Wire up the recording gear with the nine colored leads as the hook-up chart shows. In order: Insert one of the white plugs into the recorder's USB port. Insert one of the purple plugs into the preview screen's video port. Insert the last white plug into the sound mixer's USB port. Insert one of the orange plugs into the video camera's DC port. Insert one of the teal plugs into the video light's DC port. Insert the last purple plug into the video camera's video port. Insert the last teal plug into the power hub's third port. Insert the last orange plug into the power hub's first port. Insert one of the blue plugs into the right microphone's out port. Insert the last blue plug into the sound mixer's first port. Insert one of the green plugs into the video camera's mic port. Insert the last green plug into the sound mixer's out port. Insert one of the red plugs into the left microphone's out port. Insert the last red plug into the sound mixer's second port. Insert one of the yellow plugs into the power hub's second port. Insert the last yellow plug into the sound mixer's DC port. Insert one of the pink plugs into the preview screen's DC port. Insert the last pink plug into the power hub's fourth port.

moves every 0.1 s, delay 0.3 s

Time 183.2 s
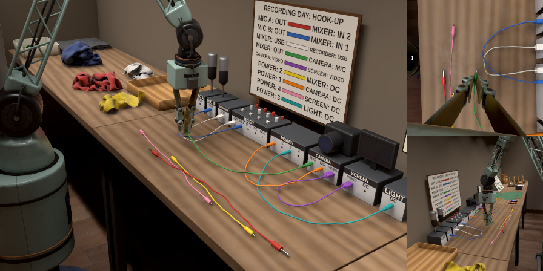C523 R493650619495599510592501538011e431470590

R528501497500519499500
R529501498500519499500
R528502497499519499500
R528501497499519498500
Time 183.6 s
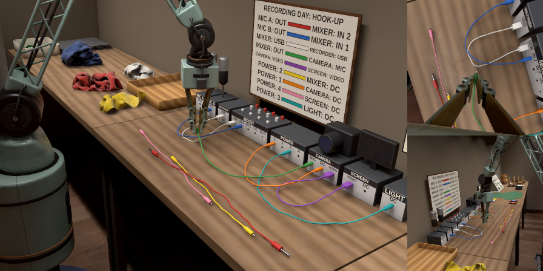C523 R504649618497599511599501512011e436472589

R528502497500519498500
R528501497500519499500
R528501497500518499500
R528501498500518499500
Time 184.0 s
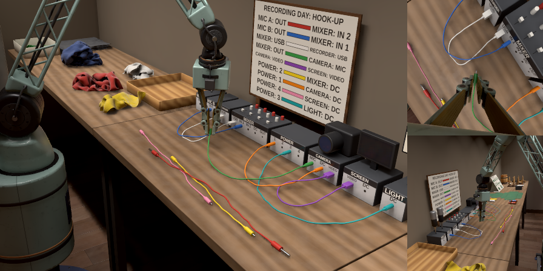C523 R516650617500599510599501484011e442475589

R528502498500519499500
R528502498500519499500
R528504499499519498500
R529505500499519498500
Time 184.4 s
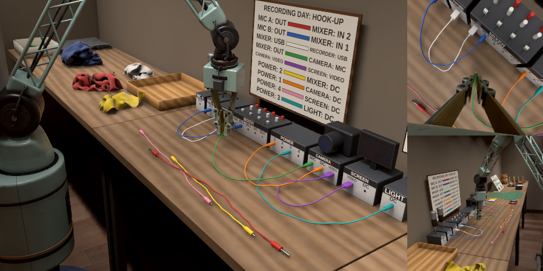C523 R528650615503599510591502458011e448478589

R528505502499519498500
R526506503500518499500
R524508505500516499500
R520508506500513499500
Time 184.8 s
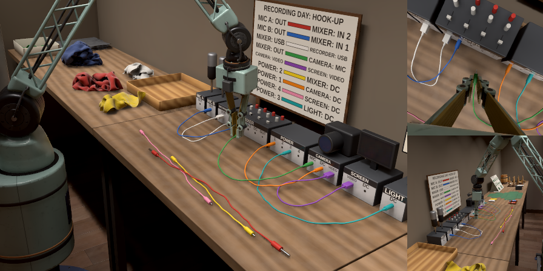C523 R539651615506600508576501435011e455482590

R515509506500508498500
R510506505500504498500
R506504504
R503501503
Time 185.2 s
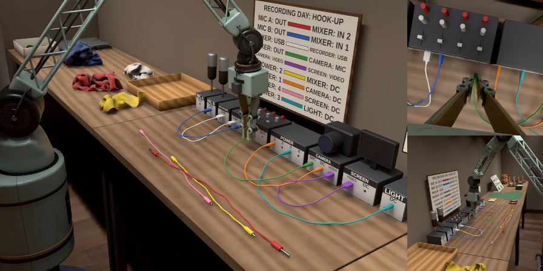C523 R549655617507600506559501419011e461488592

hold
hold
R500500500
hold
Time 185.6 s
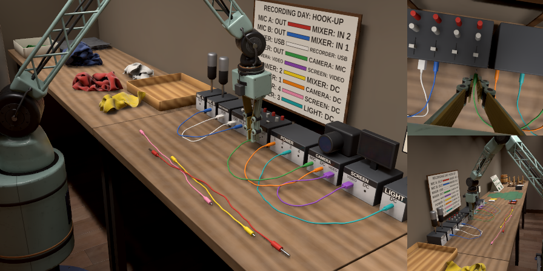C523 R552656618509599506556500417011e464489594

hold
R502500501
R504500503
R505500504
R505500504
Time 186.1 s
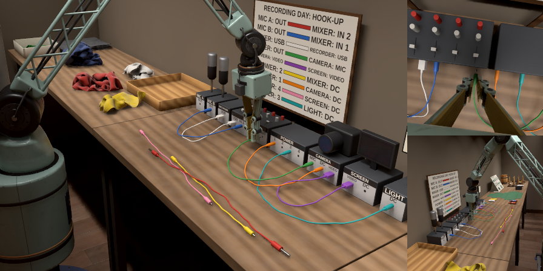C523 R553656618509599506556500417011e464489593

R505500503
R505500503
R505500503
R506500504
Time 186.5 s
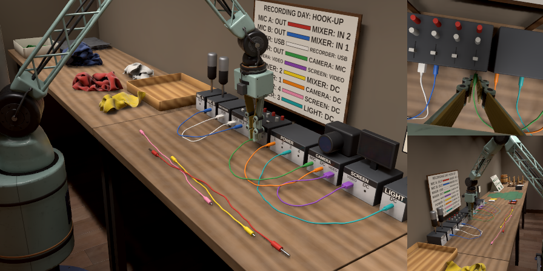C523 R555656620508600505556500417011e465490594

R506500504501500499500
R508500505
R509500506502500497500
R510500506
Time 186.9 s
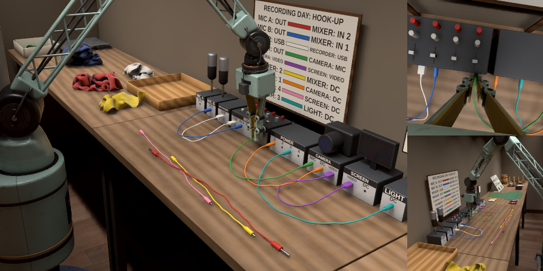C523 R556656620508600505556500417011e466491595

hold
hold
R503500502501500498500
R500500499500500499500
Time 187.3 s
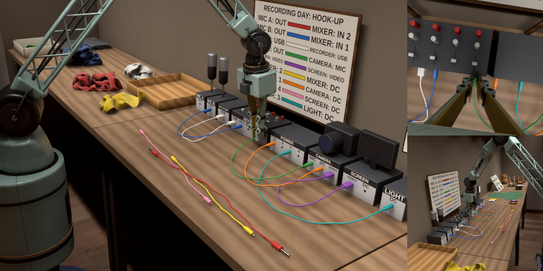C523 R557656621508599506556500417011e466492595

R499500499
hold
hold
R499500500500500501513
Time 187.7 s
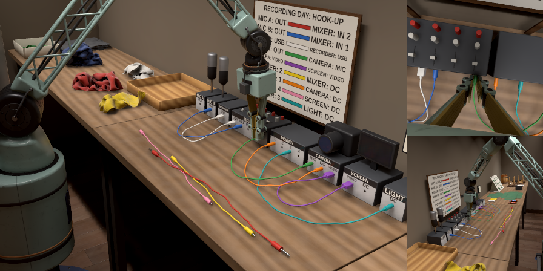C523 R557656621509599505556500417011e466492595

R500500500
hold
hold
hold
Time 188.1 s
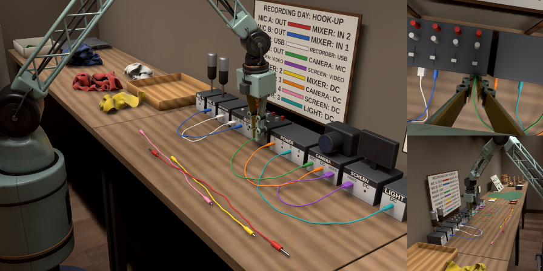C523 R557656621508599506556501417016e466491595

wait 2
R498493499
R495485498500499500503
R487474495500495500500
R479471492500490500500
R470477490500485500500
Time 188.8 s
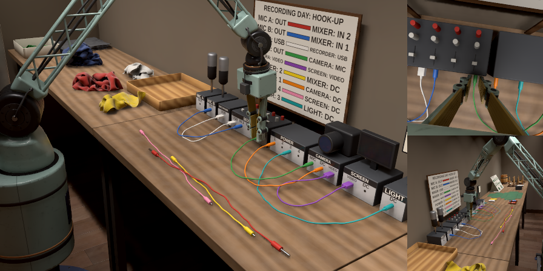C523 R557656621508599506556501417024e466491595

R466490491500482500500
R464499492500481501500
R462501492500481501500
R462501491499480502500
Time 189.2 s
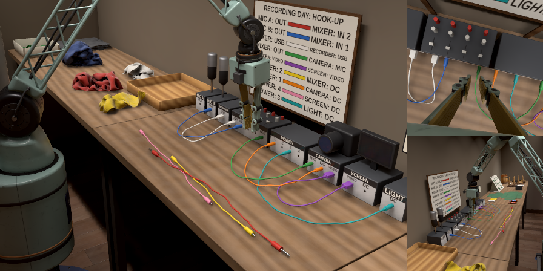C523 R548645618508599507566500425027e455483591

R462502492499480502500
R464502492500481502500
R463502492500481502500
R463501491500481502500
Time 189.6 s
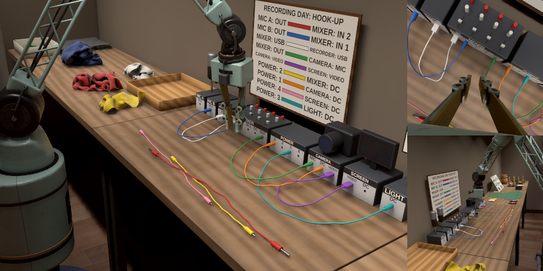C523 R533645615507599509584499446027e446477588

R463501492499481501500
R463501492499480501500
R462502492499480502500
R463502492500481502500
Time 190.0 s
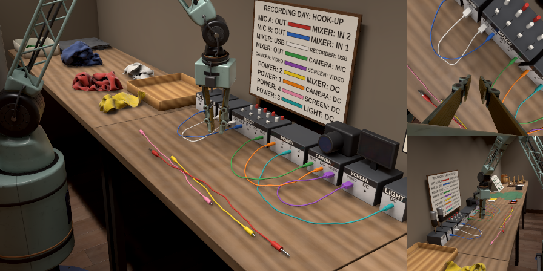C523 R518646612504599511596499472027e439473586

R463501492500481502500
R464501492500481501500
R464502492499480501500
R463502492499480502500
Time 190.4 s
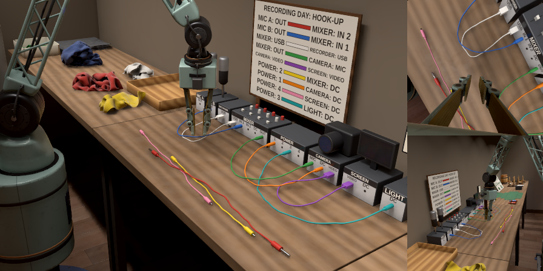C523 R502647608501599511600499500027e431469584

R463501492499481502500
R464501492500481502500
R465501493500482502500
R470501493500484502500
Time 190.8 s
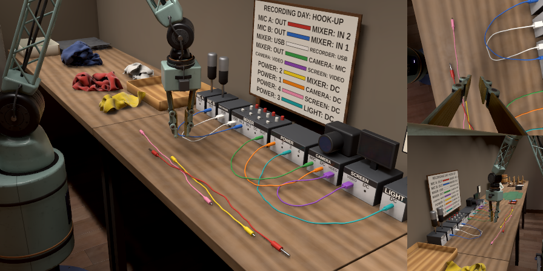C523 R487647605498599510596499528027e423466582

R475501495499487501500
R482501496499492501500
R488501498500495501500
R495501498
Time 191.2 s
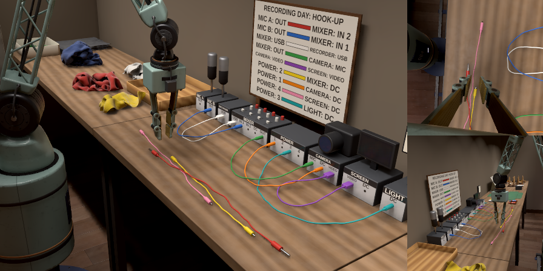C523 R473648602495599509586499551027e416463581

hold
hold
hold
R500506499
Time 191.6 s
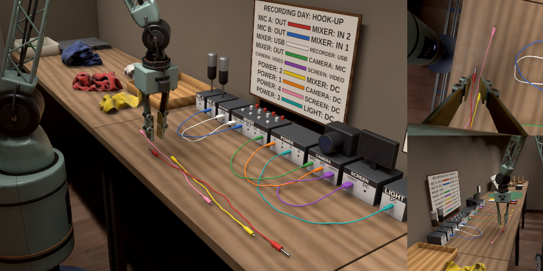C523 R467648601495599509581499559027e413462580

R500514497499501501500
R500523495
R500526495500501500500
R499522496
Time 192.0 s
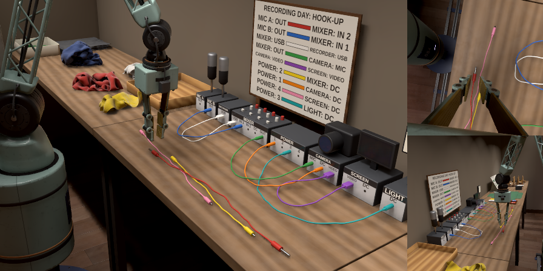C523 R467649601494599509581500559027e414463580

R500514498
R500506499
hold
hold
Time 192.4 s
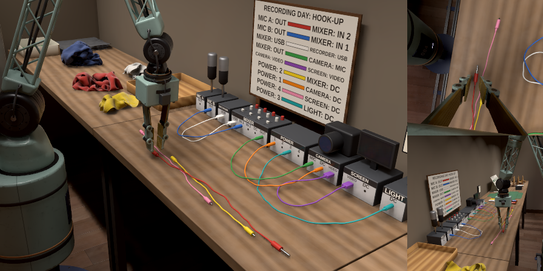C523 R467658599493599509582501558027e425467582

hold
hold
R500502500
R500505500
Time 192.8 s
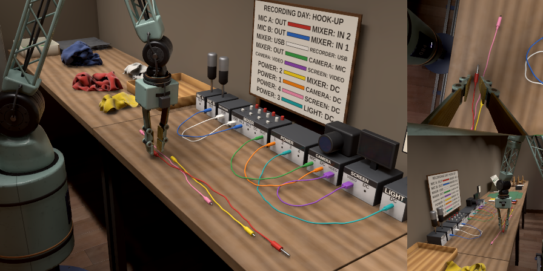C523 R467660599494599508582500558027e427467582

R500506500
R500505500
R500503500
hold
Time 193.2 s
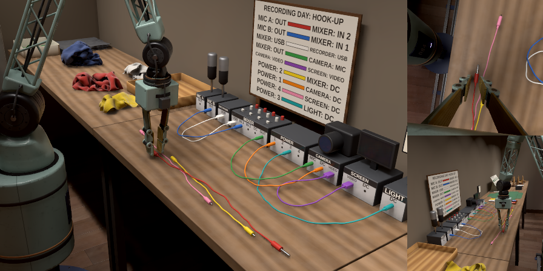C523 R467661598494599508582500558027e428468582

hold
hold
R498500500
R497500499
R496500497
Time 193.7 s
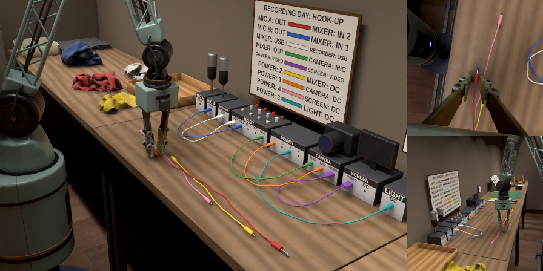C523 R467662598494599508582500558027e430468583

R496500497
R497500497
R497501498
R498503498
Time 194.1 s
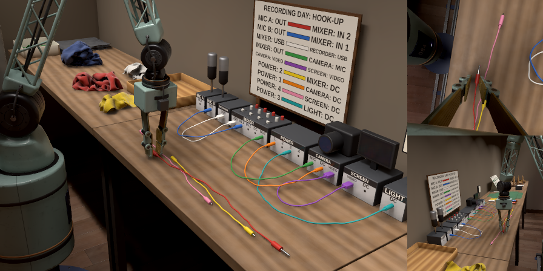C523 R466662598494599508582500558027e429468582

R499504499
hold
R500501500
hold
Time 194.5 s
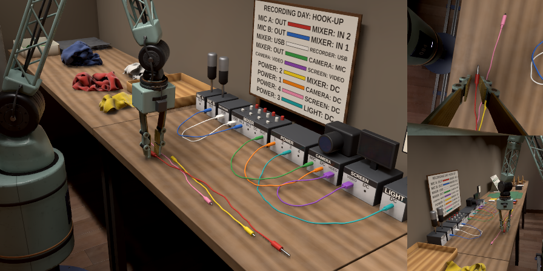C523 R465663597494599508582500558027e429468582

hold
R500500500500500500483
R500501500
hold
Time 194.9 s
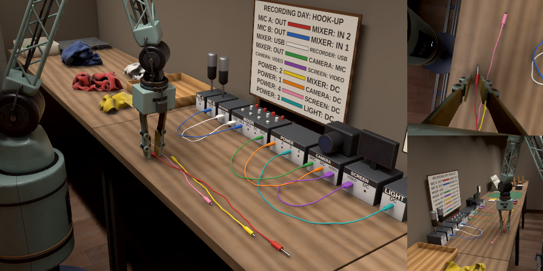C523 R465664597494599508582500558027e430469582

hold
hold
hold
hold
R500491500500502500490
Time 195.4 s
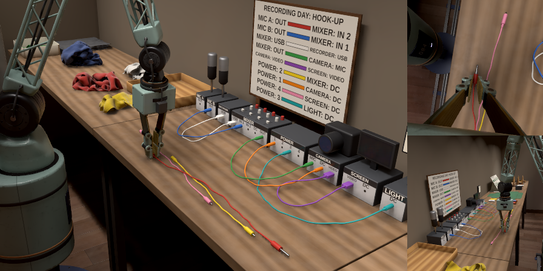C523 R465664597494599508582500558013e431469582

R500480502500505500500
R501469510500511500500
R504466521500516500500
R506473534500519501500
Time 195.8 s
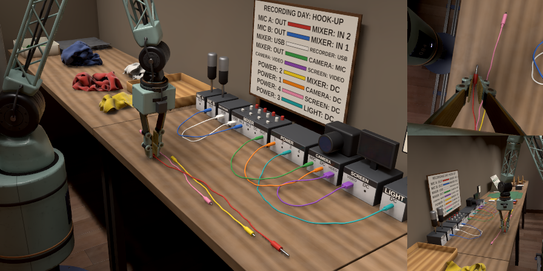C523 R465663597494599508582500557013e429468582

R508485545501520501500
R509495552501520501500
R509499553502520500500
R509501553503520500500
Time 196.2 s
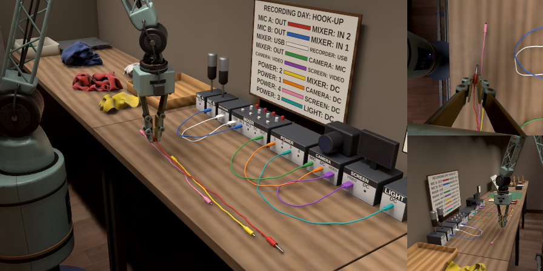C523 R466650605496600508592500539012e414463583

R509502552504520500500
R508502552503520500500
R509502553503521500500
R509502553503521500500
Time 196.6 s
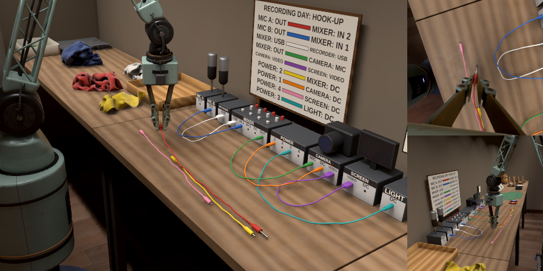C523 R470649626499600507599501511012e415464593

R509502553503520500500
R508501553502520499500
R509502553502520499500
R509502553502520499500
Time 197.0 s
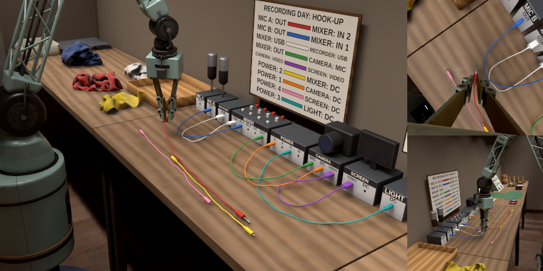C523 R474650647501600508598501481012e418467604

R509503552503520500500
R509503553503520500500
R510504552502520499500
R512505552502520499500
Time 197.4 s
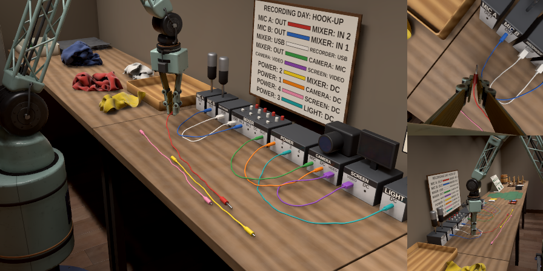C523 R477650668504600507589499454012e420471616

R514507549502520499500
R517511542502517500500
R517513533502513500500
R515512521502508499500
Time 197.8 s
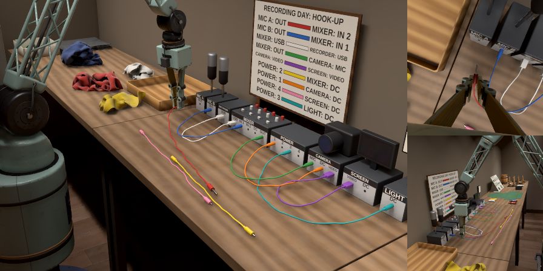C523 R482651689507600506572499430012e423477629

R511508511502504499500
R507504505
R504502502
R501501501
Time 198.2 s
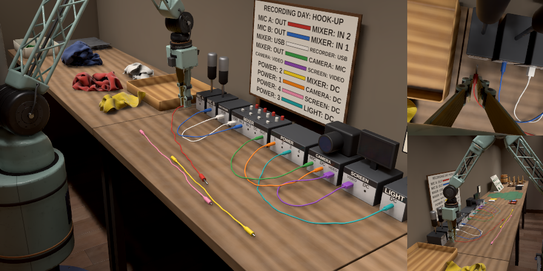C523 R488655703507600505557500418012e429485639

hold
hold
R501500501
R503500502500500499500
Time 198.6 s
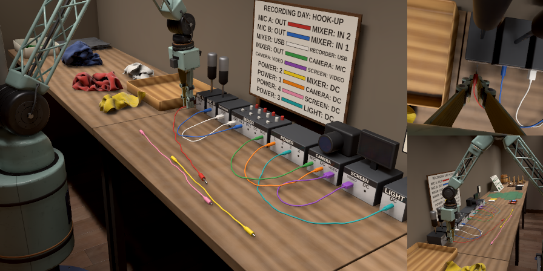C523 R490656704508599506556501417012e430485640

R504501503
R505501503
R505500503
R505499503
R505500504
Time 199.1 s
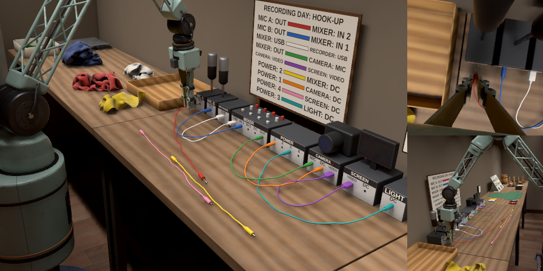C523 R491657705509599506556500417012e430486640

R504501503
R504500503
R505500503
R506500504
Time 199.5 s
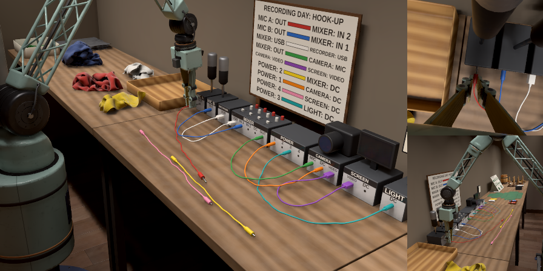C523 R493657706509599506556500417013e431487641

R507500504
R507500504
R506500504
R507500505
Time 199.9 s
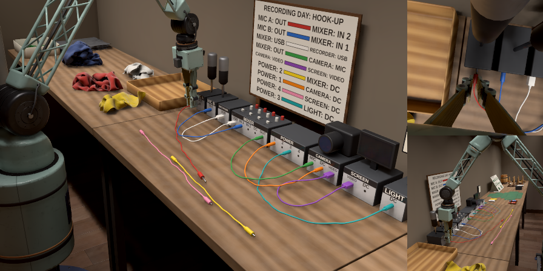C523 R494657707508599506556500417012e432488642

R508500506
R509500506
R511500507502500497500
R510500506
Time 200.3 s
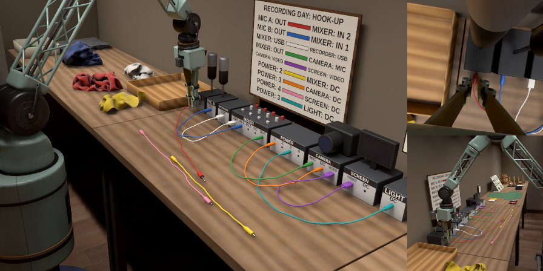C523 R496657708508600505556500417012e433489643

R509500506502500497500
R508500505
R507500505
hold
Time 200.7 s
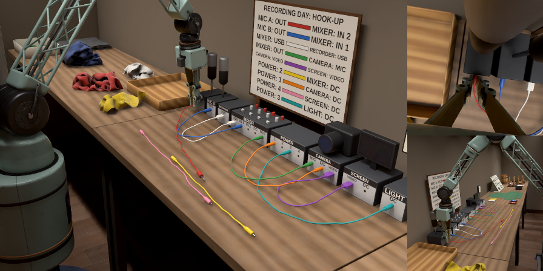C523 R498657709509599506556500417012e434489643

hold
R503500502
R499500499501500499500
hold
R499500499
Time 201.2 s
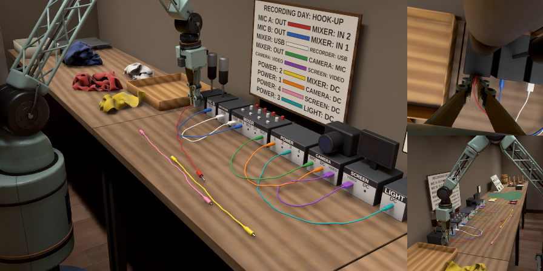C523 R498657709509599505556500417012e434489643

hold
hold
R499500499500500501513
R500500499
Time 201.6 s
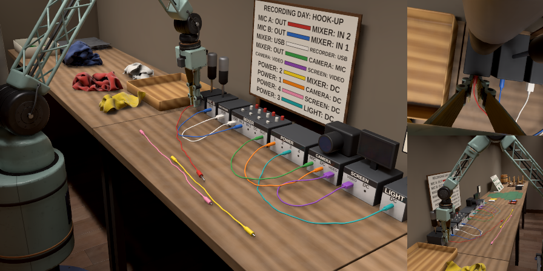C523 R498657709509599506556500417012e434489643

hold
R500500500
hold
hold
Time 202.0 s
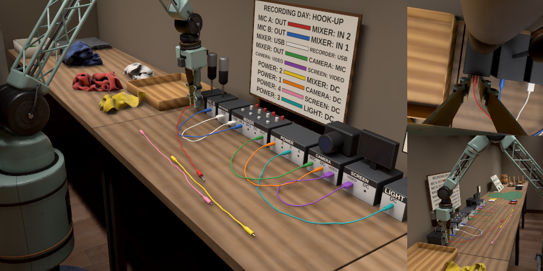C523 R498657709508599506556500417026e434489643

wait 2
R499493499
R497485496500501500500
R494473487500504500500
R494469477500508500500
R497476464500513500500
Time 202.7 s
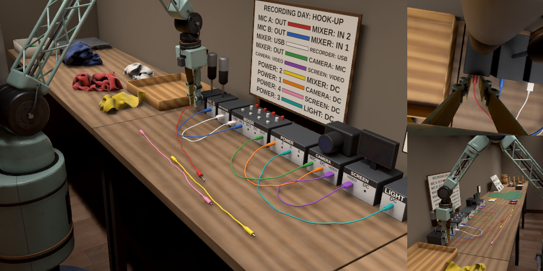C523 R498655709509599506556500417026e434489642

R501490454499517500500
R504500449499519501500
R504501447499519501500
R505502447499519500500
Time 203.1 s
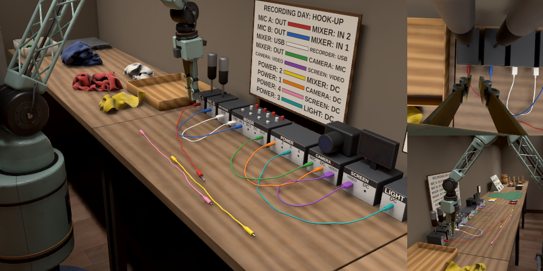C523 R496645698510599506544501410026e427481633

R504501448498519500500
R504501448498519500500
R505502448498519501500
R505502447498520501500
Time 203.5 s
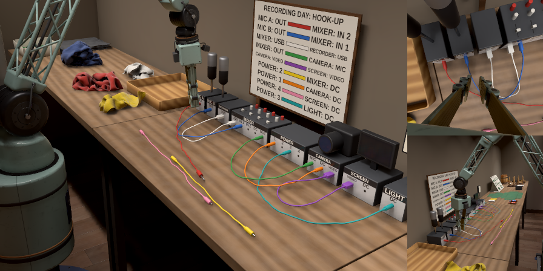C523 R497645676511599504518502402026e427476622

R505502448498520500500
R503501448498519500500
R504502448498519500500
R505502447498519500500
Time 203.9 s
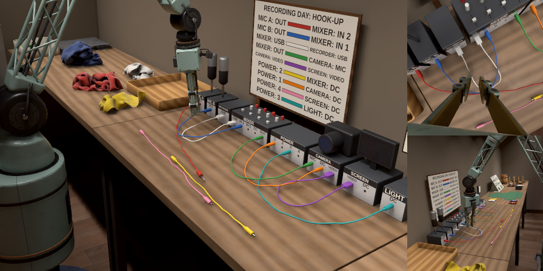C523 R499646654510599501490502400026e427473612

R504502447497519500500
R505502448497519500500
R505502448498520500500
R505501447498519500500
